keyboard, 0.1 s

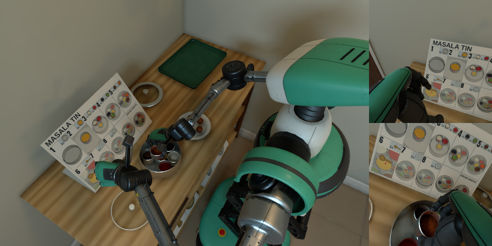R -117 890 500, -14 97 -18, -80 0 60, 32, tips 15 14 124, 14 78 126, 6 45 63, -10 43 56, -22 42 51. L -238 747 377, -4 79 62, 100 0 7, 37, tips 15 -11 124, 14 -82 125, 6 -44 74, -10 -40 66, -21 -39 60. Base. Camera 999, 0 81 59, 100 0 0

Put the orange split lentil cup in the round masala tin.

R> a7 f6 s10 l1 x16 L> x1
